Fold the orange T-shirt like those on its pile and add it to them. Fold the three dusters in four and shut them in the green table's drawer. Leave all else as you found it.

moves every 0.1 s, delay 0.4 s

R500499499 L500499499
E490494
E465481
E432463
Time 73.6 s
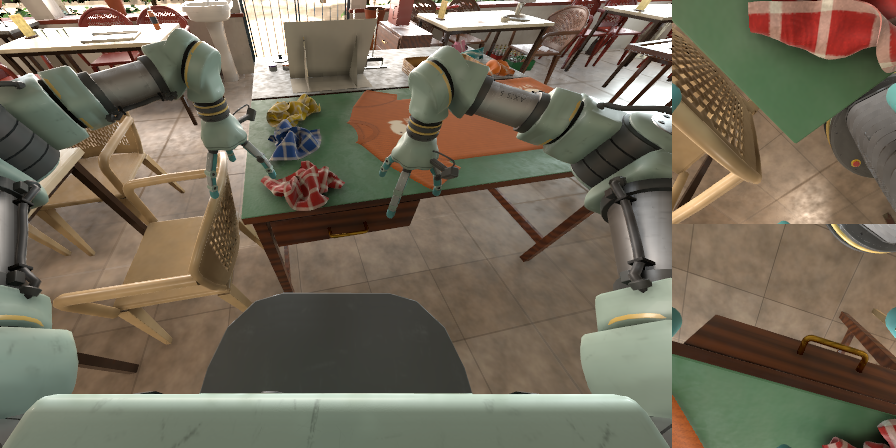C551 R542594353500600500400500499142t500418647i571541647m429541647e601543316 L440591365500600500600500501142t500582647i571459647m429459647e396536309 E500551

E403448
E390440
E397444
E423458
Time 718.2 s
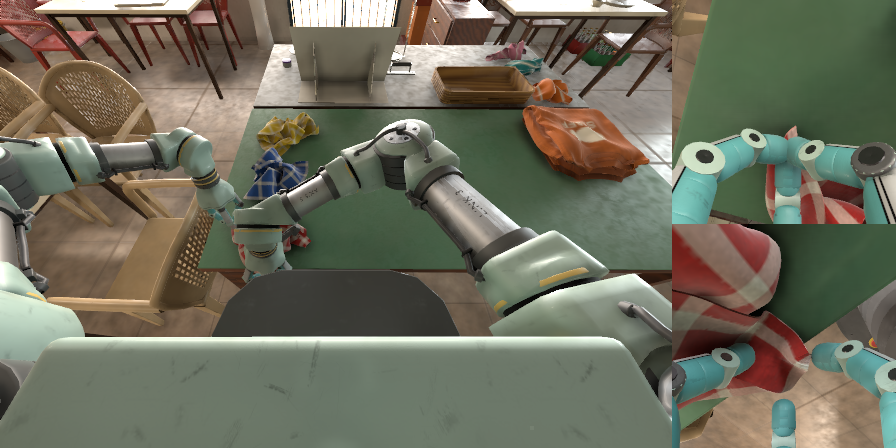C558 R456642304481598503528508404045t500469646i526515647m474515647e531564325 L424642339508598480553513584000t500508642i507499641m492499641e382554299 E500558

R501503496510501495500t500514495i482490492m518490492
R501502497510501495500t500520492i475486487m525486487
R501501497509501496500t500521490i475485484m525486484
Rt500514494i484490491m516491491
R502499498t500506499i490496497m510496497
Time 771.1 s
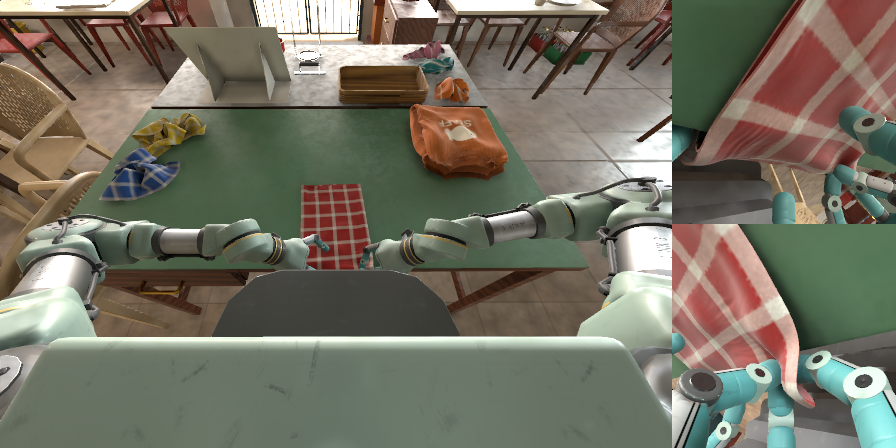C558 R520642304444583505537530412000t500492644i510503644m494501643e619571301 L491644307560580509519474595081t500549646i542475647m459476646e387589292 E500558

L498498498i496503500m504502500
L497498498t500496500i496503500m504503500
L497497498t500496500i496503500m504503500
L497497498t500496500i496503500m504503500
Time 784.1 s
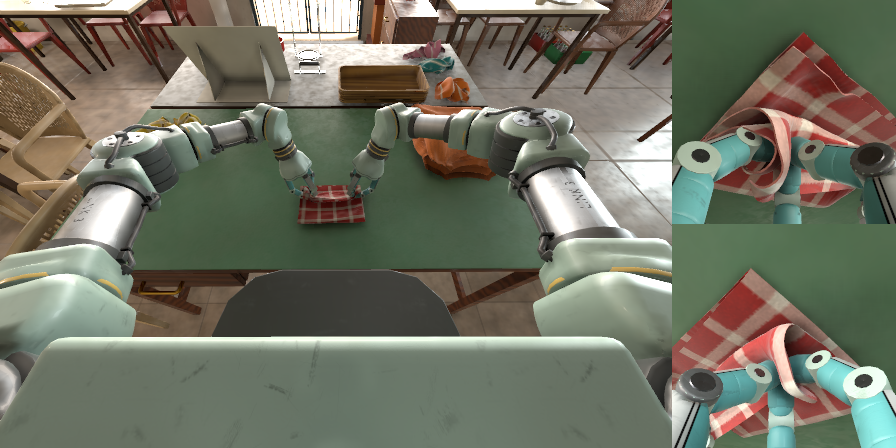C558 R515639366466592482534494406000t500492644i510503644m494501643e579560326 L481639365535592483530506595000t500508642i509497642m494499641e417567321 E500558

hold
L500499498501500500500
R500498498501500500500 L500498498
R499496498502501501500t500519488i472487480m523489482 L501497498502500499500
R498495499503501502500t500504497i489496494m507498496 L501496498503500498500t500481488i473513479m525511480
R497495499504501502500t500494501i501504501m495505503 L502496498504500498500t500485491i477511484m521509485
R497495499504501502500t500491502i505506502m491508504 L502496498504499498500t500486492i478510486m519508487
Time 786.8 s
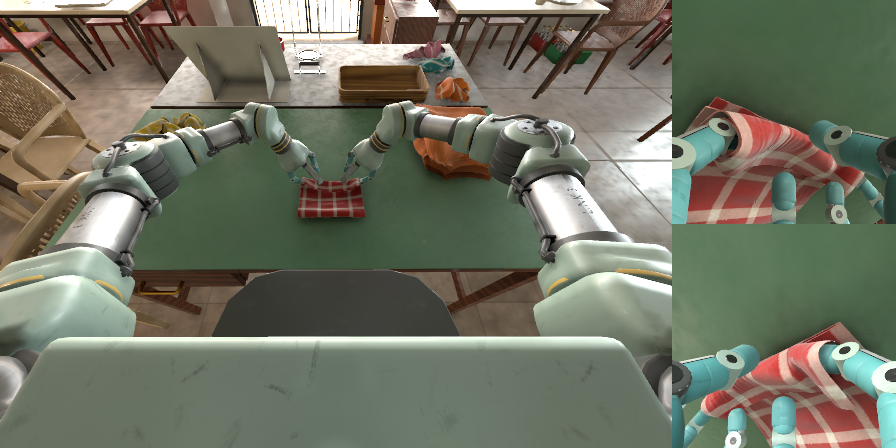C558 R512636382453588504528519406040t500472647i524514647m476514647e581563325 L482636381547588505525481595040t500528647i524486647m476486647e415571319 E500558

R508478501 L491478502
R507481500 L492481500
R505488499 L495487499
hold
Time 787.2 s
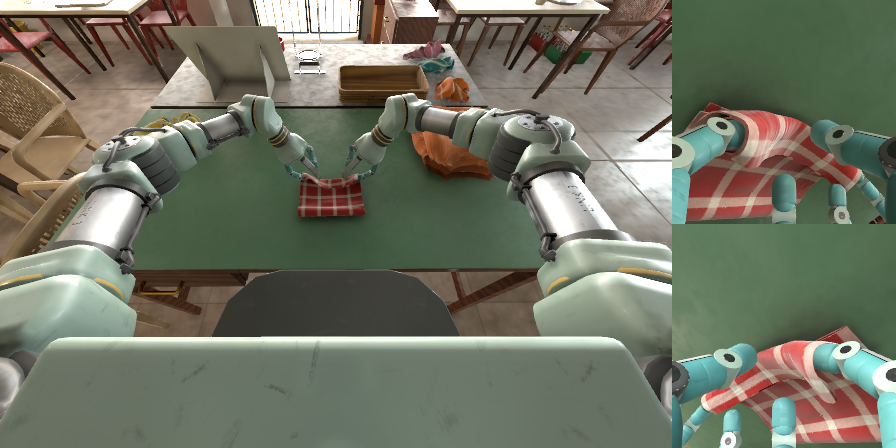C558 R513632384453588504528519406042t500470647i525514647m475515647e580561325 L481632383547588506525481595042t500529647i525485647m475485647e417569320 E500558

hold
hold
R500498498
R500498498
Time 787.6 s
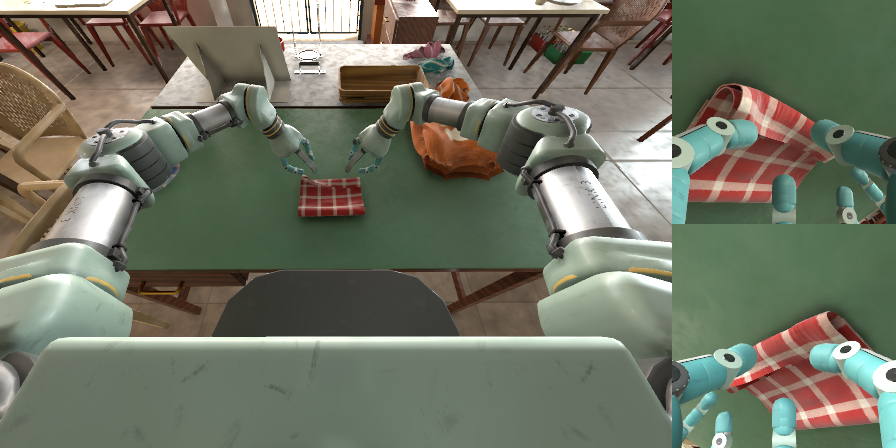C558 R515627385453588504528519406042t500470647i525514647m475515647e582558325 L478627384547588506525481595043t500529647i525485647m474485647e415565320 E500558

hold
L501498498
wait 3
R501496495500498498500t500499500i501501500m499500500 L496496493499497502500t500501500i501500500
R501492492501497496500 L492493487498494504500i501499500
R502487487501494493500 L484488479497490507500
R503484483501493490500t500499500i501501500m499501500 L480485472496487509500t500501500i501499500m499499500
R504481481501491488500 L477484467495485510500
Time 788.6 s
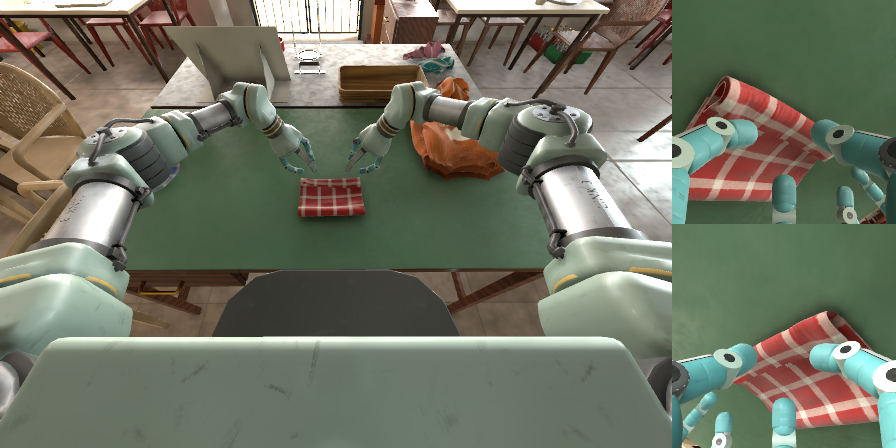C558 R516627385453588504528519406042t500470647i525514647m475515647e582557325 L478626384547588506525481595043t500529647i525485647m474485647e415565320 E500558

R504481480501491487500t500499500i501500500 L476483466495484511500t500501500i501500500
R504480479501490487500i501500500 L475483466494483511500
R504481479501490487500t500499500m499500500 L475483467494483512500t500501500i501500500m499500500
R504481480501490488500 L475483466494483512500
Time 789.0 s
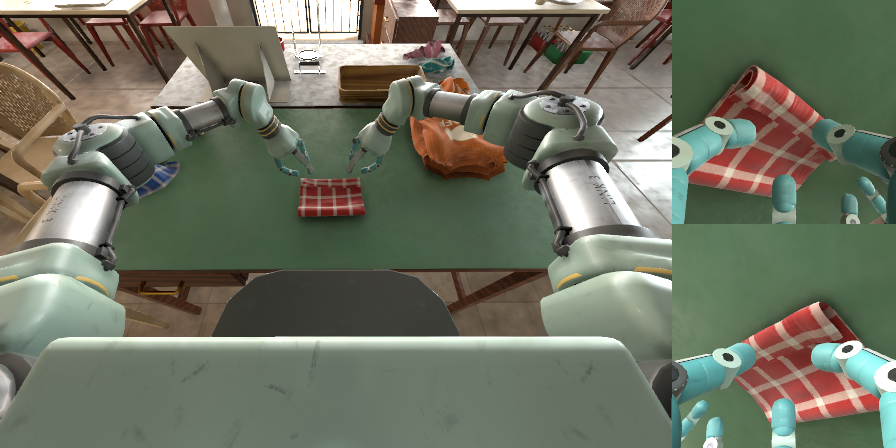C558 R516624382459591503534518408044t500469647i526515647m474515647e583553325 L474624379541591507517485597045t500530647i526485647m474485647e408561318 E500558

R504481480501491488500i501501500m499501500 L476483466494484512500t500501500
R504481479501491488500 L476483466494484511500
R503480479501491487500t500499500 L476483467494484511500t500501500i501499500m499499500
R504481479501490487500 L475483467494484511500
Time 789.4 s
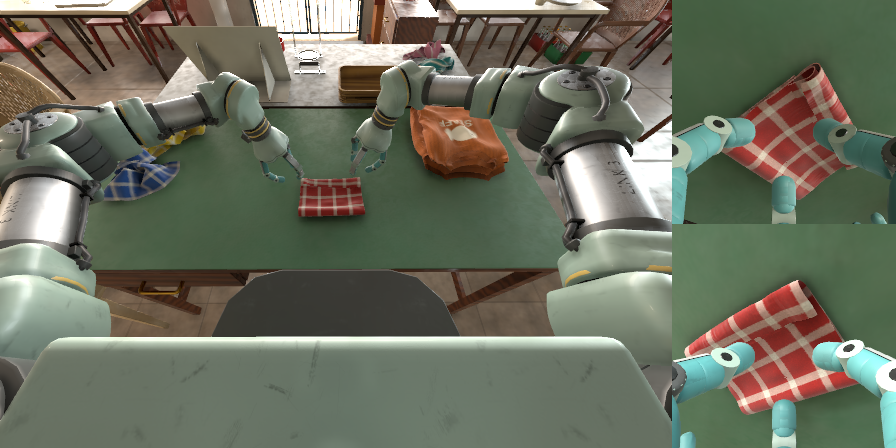C558 R518617375474597500547513413047t500468647i527516647m473516647e582542326 L465618367526596508498493600047t500532647i527484647m473484647e398553313 E500558

R504481480501491488500 L477484468494484511500
R503484483500492490500 L480485472495486510500
R503487486500494492500 L485488478496489508500
R502492491500496494500 L491492486
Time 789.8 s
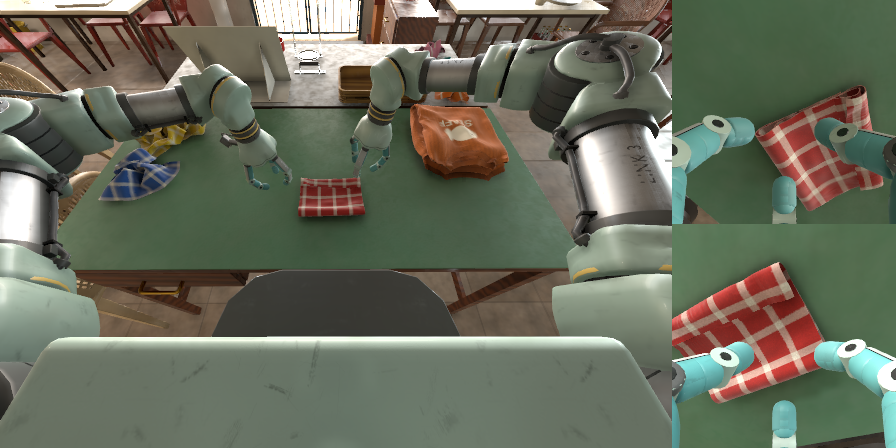C558 R520612369487599500557507418048t500468647i528516647m472516647e580533325 L457613356513599505480498598048t500533647i528484647m472484647e393546310 E500558

L495496493499497503500
hold
hold
hold
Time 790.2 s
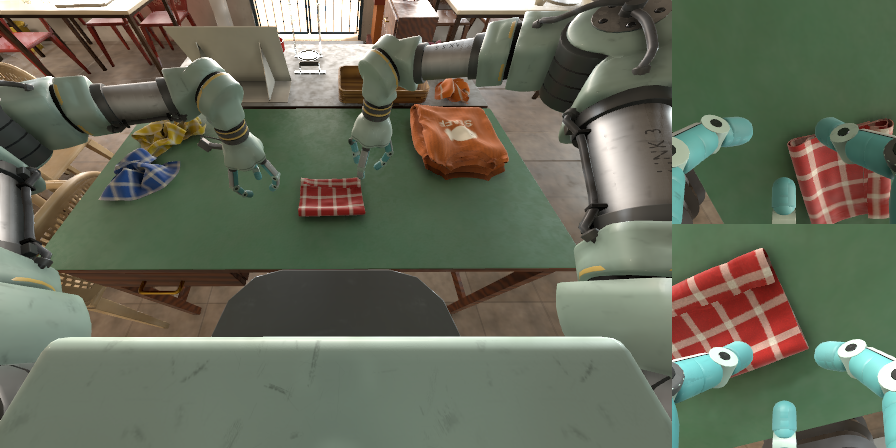C558 R521607364498600500564501423049t500467647i528516647m472516647e578528325 L451610348503600501467500594050t500533647i528483647m472484647e391543308 E500558

hold
hold
B500502500
B500506500
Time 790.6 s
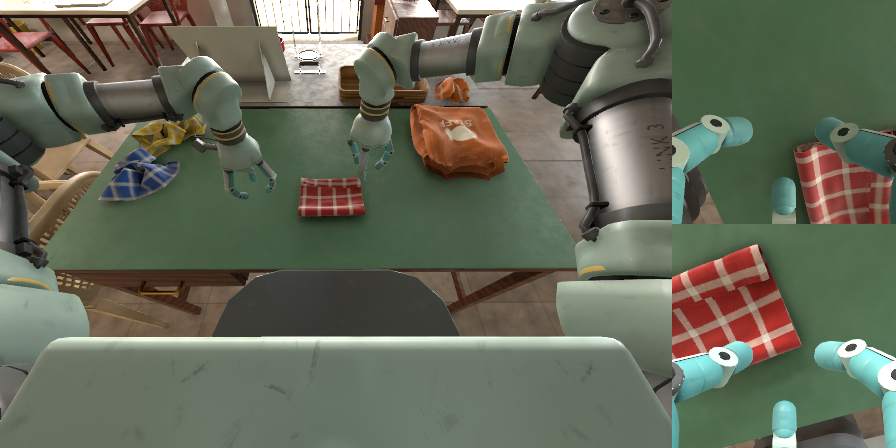C558 R521606363501600500565499424049t500467647i528516647m472516647e577527325 L449609347500600500464500593050t500533647i528483647m472484647e391542308 E500558

B500513500
B501521500
B501528500
B501534500
B501540500
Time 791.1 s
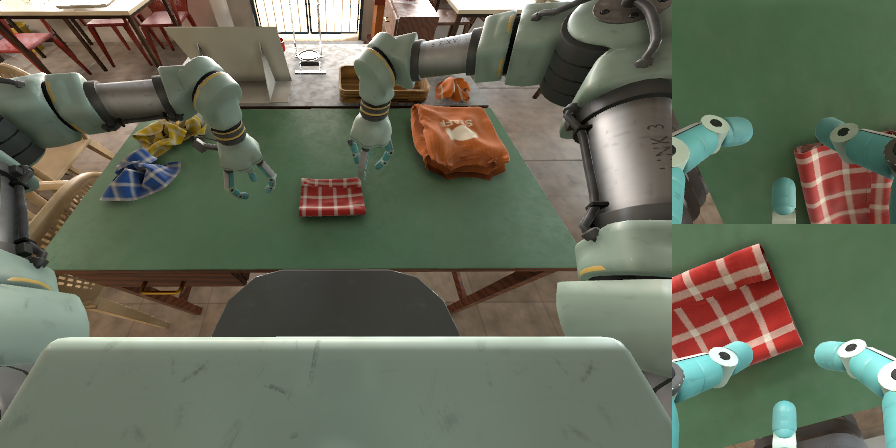C558 R521606363501600500565500424049t500467647i528516647m472516647e576527325 L449609347500600500464500593050t500533647i528483647m472484647e390542308 E500558

R500498498 B501546500
B501551501
B501556501
B501560501
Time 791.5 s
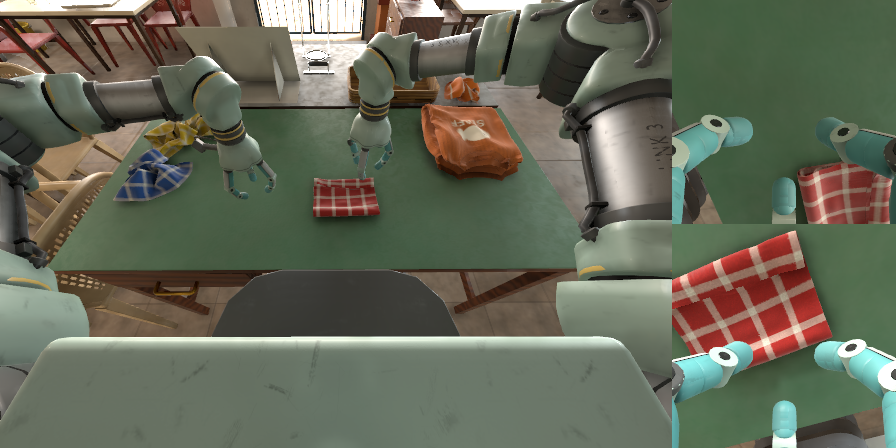C558 R521607363501600500566499424049t500467647i528516647m472516647e578527325 L449609347500600500464500593050t500533647i528483647m472484647e392542308 E500558

B502563500
B502566500
L500499499 B502568501
B501569501
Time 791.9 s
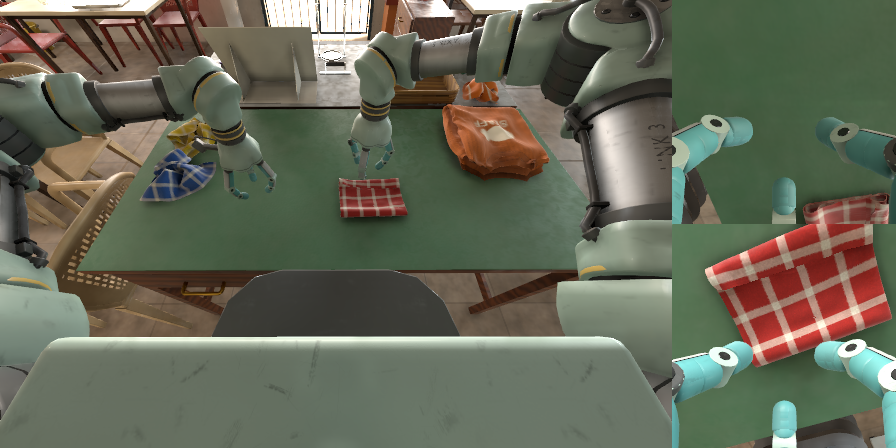C558 R521606363501600500565500424049t500467647i528516647m472516647e579527325 L449609347500600500464500593050t500533647i528483647m472484647e393542308 E500558

B501569501
B502568500
B502567500
B502565500
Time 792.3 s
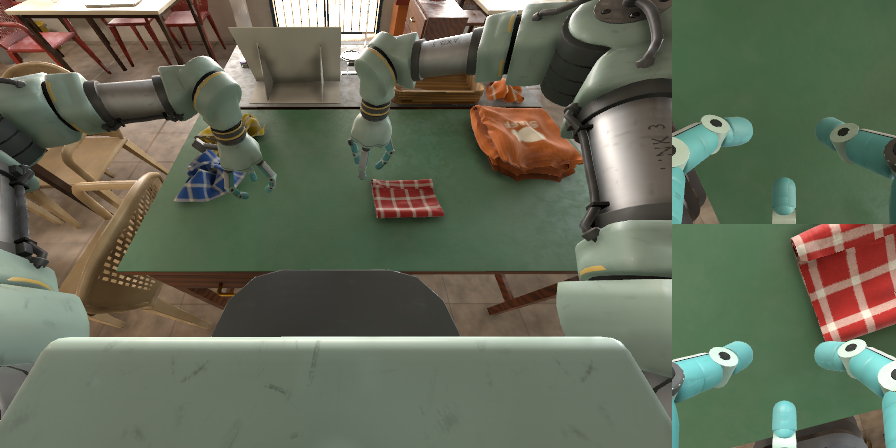C558 R521606363501600500565499424049t500467647i528516647m472516647e580526324 L449609347500600500464500593050t500533647i528483647m472484647e394542308 E500558

B501563501
B501559501
B501555500
B501550500
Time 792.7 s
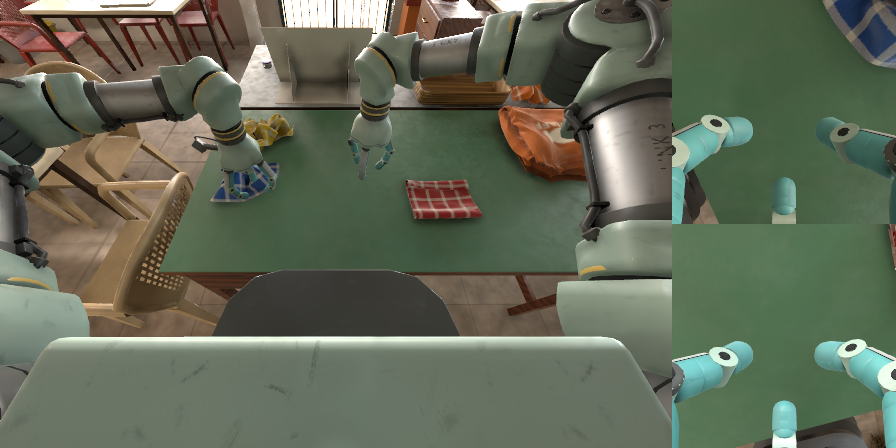C558 R521606363501600500565499424049t500467647i528516647m472516647e581526325 L449609347500600500464500593050t500533647i528483647m472484647e395542308 E500558

B501545500
B501540501
B501534500
B501527500
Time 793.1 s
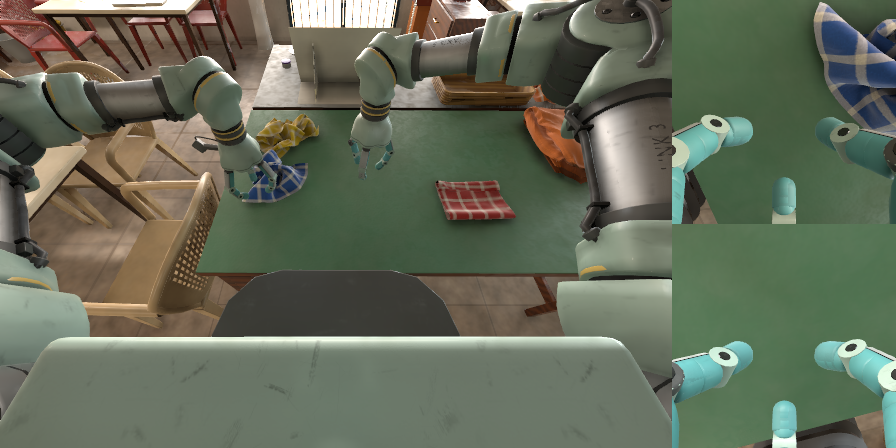C558 R522606363501600500565499424049t500467647i528516647m472516647e580526325 L450609347500600500464500593050t500533647i528483647m472484647e394542308 E500558

B501519500
B500512501
R503499499
hold
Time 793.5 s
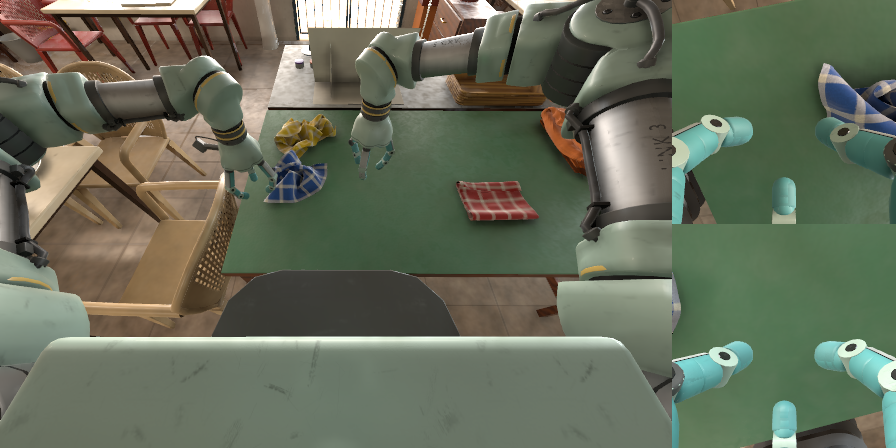C558 R522606363501600500565499424049t500467647i528516647m472516647e579527325 L450609347500600500464500593050t500533647i528483647m472484647e393541308 E500558

hold
hold
hold
hold
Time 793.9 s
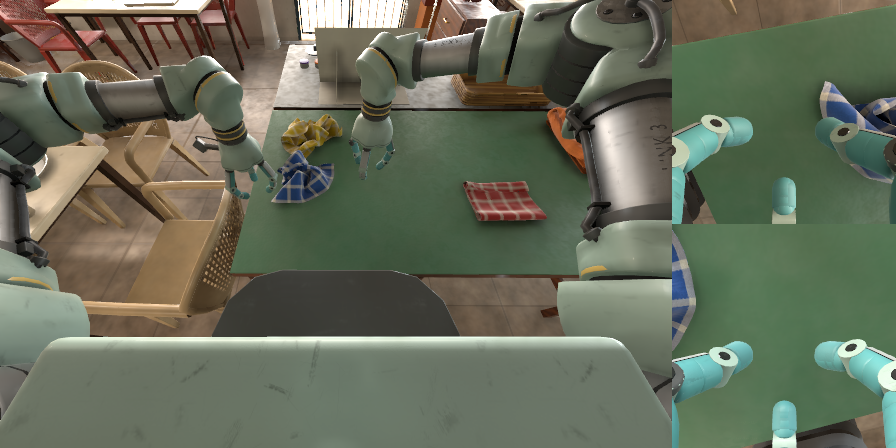C558 R522606363501600500565499424049t500467647i528516647m472516647e578527324 L450609347500600500464500593050t500533647i528483647m472484647e392541308 E500558

hold
hold
hold
L501501501500497499500
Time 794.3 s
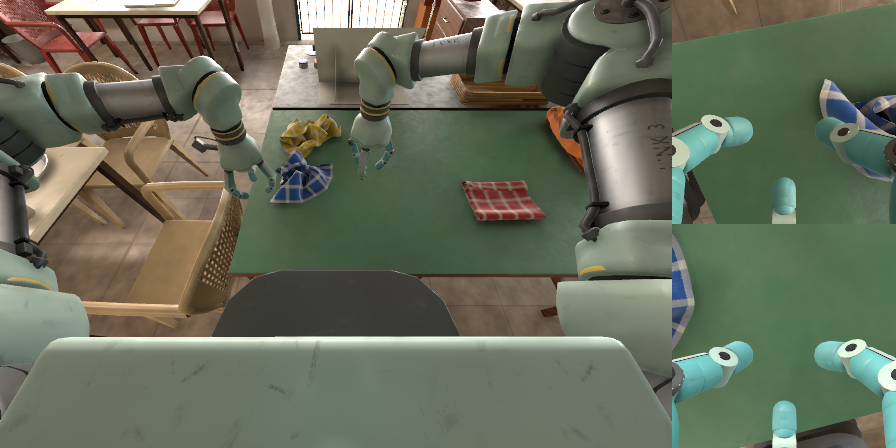C558 R521606363501600500565499424049t500467647i528516647m472516647e577527325 L449609347500600500464500593050t500533647i528483647m472484647e391542308 E500558

L500504503501493498500t500499500i498501500m501501500
L499509506501488496500i499501500
L499512509501485495500
L499514510501482495500t500495499i494503498m506503498
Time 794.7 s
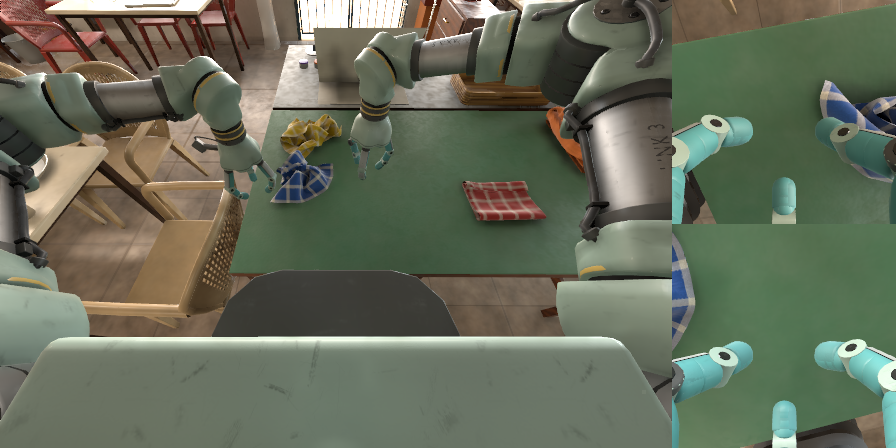C558 R521606363501600500565499424049t500467647i528516647m472516647e577527325 L449609347500600500464500593050t500533647i528483647m472484647e391542308 E500558

L499515511501481494500t500498500i498501500m502501500
L499515511502480494500t500494499i493504498m507504498
L499515511502480494500t500499501i500500501m500500501
L499515511502480494500t500496499i495503499m505503499
